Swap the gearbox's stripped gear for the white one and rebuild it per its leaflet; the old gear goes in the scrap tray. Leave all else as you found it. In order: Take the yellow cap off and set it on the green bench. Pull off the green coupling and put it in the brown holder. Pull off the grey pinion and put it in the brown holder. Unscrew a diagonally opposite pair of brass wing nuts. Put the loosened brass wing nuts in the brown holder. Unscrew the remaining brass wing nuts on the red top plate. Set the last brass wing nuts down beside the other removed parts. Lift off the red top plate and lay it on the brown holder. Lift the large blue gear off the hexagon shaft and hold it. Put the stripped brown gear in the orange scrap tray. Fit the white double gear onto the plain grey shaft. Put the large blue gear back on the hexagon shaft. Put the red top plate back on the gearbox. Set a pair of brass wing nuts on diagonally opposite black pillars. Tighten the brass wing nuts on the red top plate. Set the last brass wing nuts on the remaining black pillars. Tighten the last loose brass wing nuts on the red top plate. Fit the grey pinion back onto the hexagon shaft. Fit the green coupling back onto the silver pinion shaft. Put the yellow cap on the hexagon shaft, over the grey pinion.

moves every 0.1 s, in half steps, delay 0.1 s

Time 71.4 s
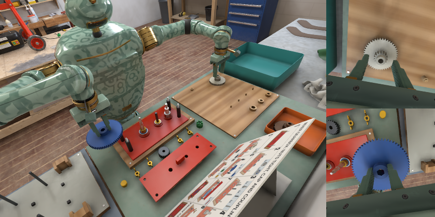C542 R436614347501600500422501437030e368566322 L566640462500600500422500437053e531587525

hold
hold
L498510501
L497520500
L496526501
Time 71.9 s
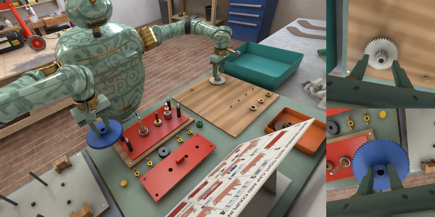C542 R436614347501600500422501437030e368566322 L566641462500600500422500437053e531587525

L497524500
L498522501
L500518500
L500510500
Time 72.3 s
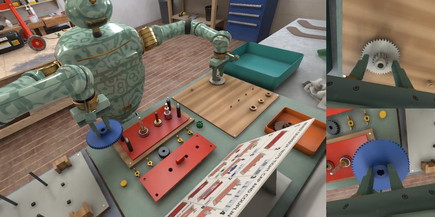C542 R436614347501600500422501437030e368566322 L566647462499600500422500437053e531587525

hold
hold
L498500501500500500467
hold
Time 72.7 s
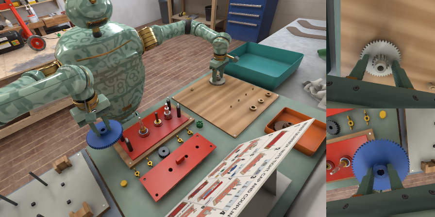C542 R436614347501600500422501437030e368566322 L566648462499600500422500437053e531587525

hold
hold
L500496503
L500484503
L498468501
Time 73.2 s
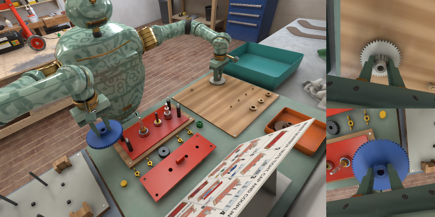C542 R436614347501600500422501437030e368566322 L566648462499600500422500437030e531587525

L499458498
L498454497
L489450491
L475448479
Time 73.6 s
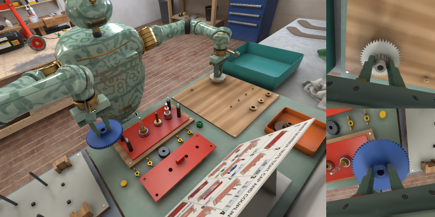C542 R436614347501600500422501437030e368566322 L566640462500600500422500437031e531587525

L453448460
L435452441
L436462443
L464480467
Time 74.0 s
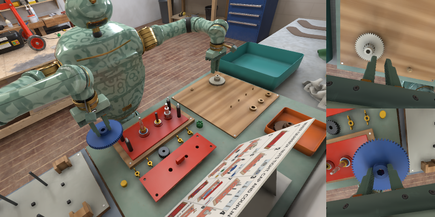C542 R436614347501600500422500437030e368566322 L557630454500600500422500437020e534583522

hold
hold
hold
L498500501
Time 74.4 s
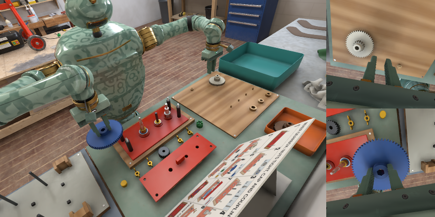C542 R436614347501600500422501437030e368566322 L552627450500600500422500437020e536581519

hold
L502498503500500500533
L516498515
L531504529
L548520546
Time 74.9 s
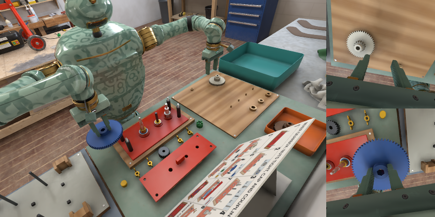C542 R436614347501600500422501437030e368566322 L554627451499600501422500437053e535582520

L558538552
L545558542499500498500
L525566524
L510560510
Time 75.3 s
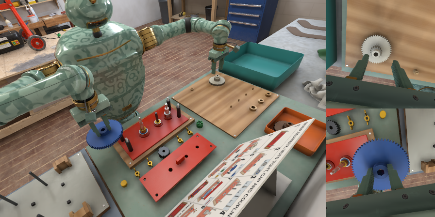C542 R436614347501600500422501437030e368566322 L564635460499600500422499437053e532585524

L504546505
L498536501
L498528501
L498516501
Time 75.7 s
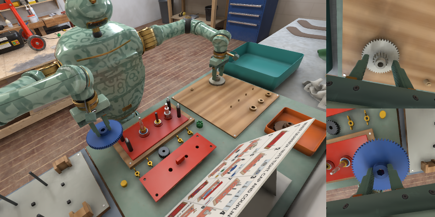C542 R436614347501600500422501437030e368566322 L565646461500600500422500437053e531586525

hold
hold
L500500500500500500467
hold
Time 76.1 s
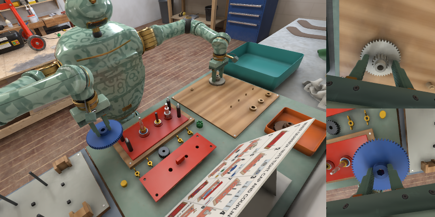C542 R436614347501600500422501437030e368566322 L565648461500600500422500437053e531586525

hold
hold
L498498501
L498488501
L498474501
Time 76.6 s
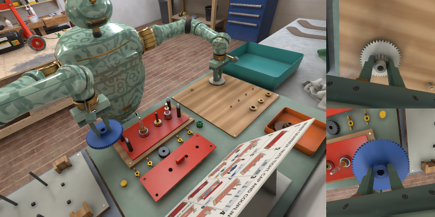C542 R436614347501600500422501437030e368566322 L565648461500600500422500437030e531586525

L500462500
L500456500
L493450493
L481448484
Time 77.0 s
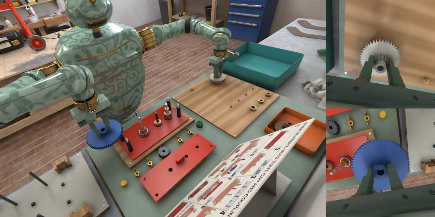C542 R436614347501600500422501437030e368566322 L565641461500600500422500437030e531586525

L462448468
L442452448
L427454434
L422458430
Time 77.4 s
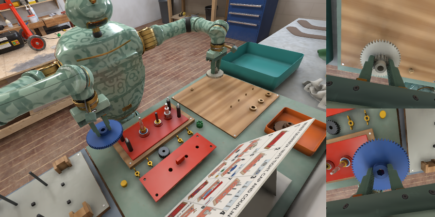C542 R436614347501600500422500437030e368566322 L558631455500600500422500437030e533583522

L421462429
Re502500499 L421464429e531458440
L420468427e530452432
L419472425e528448423
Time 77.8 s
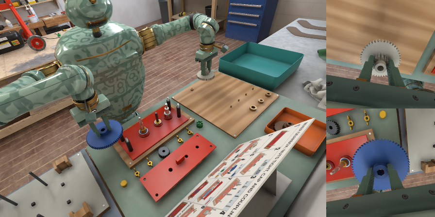C542 R436614347501600500422500437030e368566322 L542623440500600500422500437030e540577511

L416484425
L416490425
L416496425
L416498425
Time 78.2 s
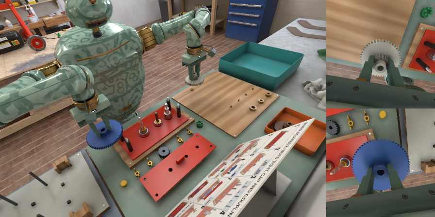C542 R436614347501600500422500437030e368567322 L525619424500600501422501437030e546567493

L415500423
L415500423
L415498423e483480381
L416498425
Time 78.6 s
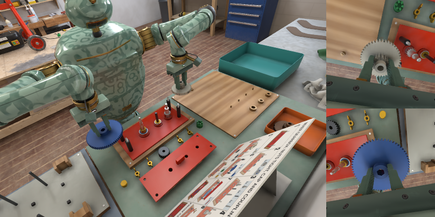C542 R436614347501600499422500437030e368567322 L507619409500600501422501437030e547563469

L416500425
L416500422
L420504427
L429510436
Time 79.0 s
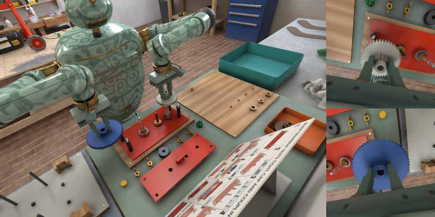C542 R436614347501600499422500437030e368567322 L490619393500600501422501437030e540560445

L447518454
L472524476
L491520491
L499510498
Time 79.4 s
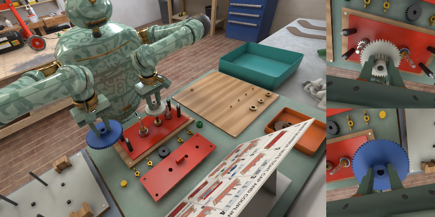C542 R436614347501600500422501437030e368567322 L479622383500600501422500437030e533562431

hold
hold
L498500501
L498510501
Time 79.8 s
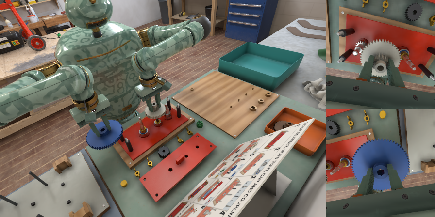C542 R436614347501600500422501437030e368567322 L479624383500600500422500437030e533563431

L500520503
L501522502
L501520502
L498512501
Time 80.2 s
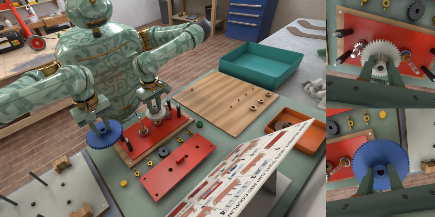C542 R436614347501600500422501437030e368567322 L479628383500600500422500437030e533565430

hold
hold
hold
L500514500
L500532500
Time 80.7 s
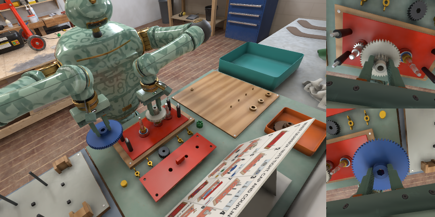C542 R436614347501600500422501437030e368567322 L479629383500600500422500437030e533566430

L500540500
L500538503
L500532503
L500524503
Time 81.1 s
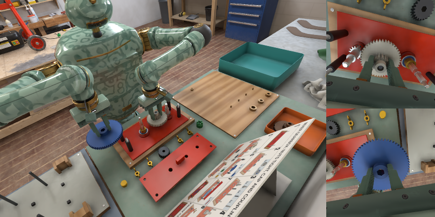C542 R436614347501600500422501437030e368567322 L479637383500600500422500437030e533571429

hold
L498502501
hold
hold
L498502501500500500514
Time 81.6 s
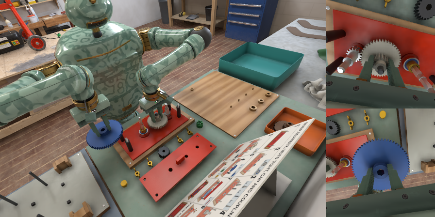C542 R436614347501600500422501437030e368567322 L479640383500600500422500437030e534572429

hold
hold
L500498500
L500488500
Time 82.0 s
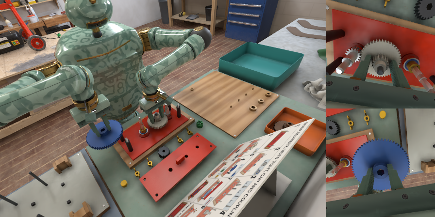C542 R436614347501600500422501437030e368567322 L479640383500600500422500437044e534573429

L500468500
R507498507 L498444501
R519498519 L500424503
R538498532 L521426509
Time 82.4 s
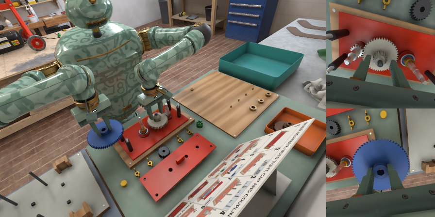C542 R437614347501600500422501437030e369567322 L479632383500600500422500437044e533569429

R557498548 L559446524
R572498559 L591470533
R579498564 L603488536
R575500562 L604496538
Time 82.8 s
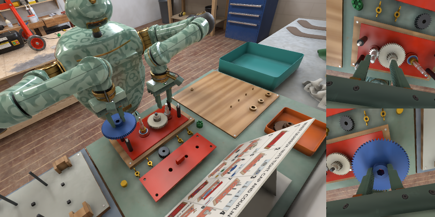C542 R450614358501600499422500437030e384566322 L492622387499600500422499437044e538562440

R567502555 L603498539
R553506543 L603498539
R536510529 L604500538
R517508517 L600500536
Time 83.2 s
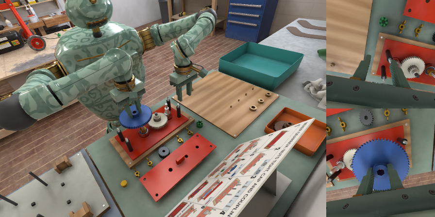C542 R463615368501600499422500437030e402566326 L514622395499600500422499437044e545563458

R505502506 L592500532
L576500526
L554498520
L531500512
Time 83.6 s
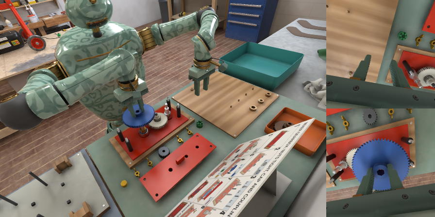C542 R464616369501600500422501437030e405566327 L532622401499600500422499437044e547564472

L514500505
hold
hold
hold
R500510500 L498498501
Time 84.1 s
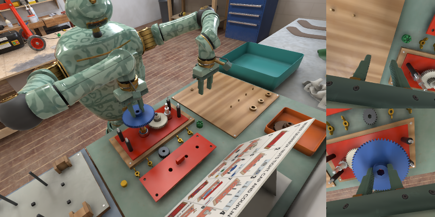C542 R464616369501600500422501437030e405566327 L535622402500600500422500437044e547565474

R500524500
R498536501
R500540503
R498540501
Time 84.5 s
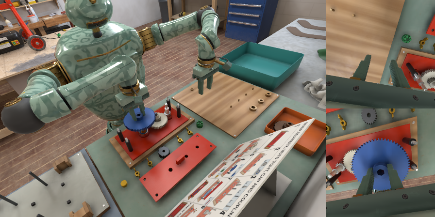C542 R464622369501600500422501437030e406569327 L535622402500600500422500437044e547565474

R498536501
R498526501
R500520500
R500510500
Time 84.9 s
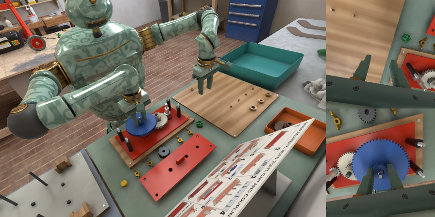C542 R464629369501600500422501437030e406574326 L535622402500600500422500437044e547565474

R498502501
hold
hold
R500506500
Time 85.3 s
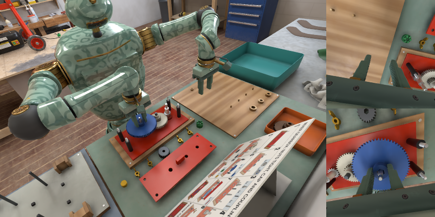C542 R464630369501600500422501437030e406575326 L535622402500600500422500437044e547565474

R500516500
R500522503
R500518503
R498510501
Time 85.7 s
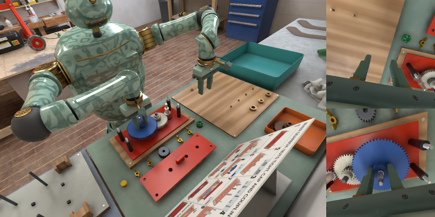C542 R464634369501600500422500437030e406577326 L535622402500600500422500437044e547565474

hold
hold
hold
R498500501500500500517
hold
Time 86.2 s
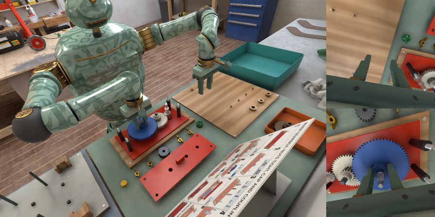C542 R464635369501600500422501437030e406578326 L535622402500600500422500437044e547565474

hold
hold
R500488500
R500466500
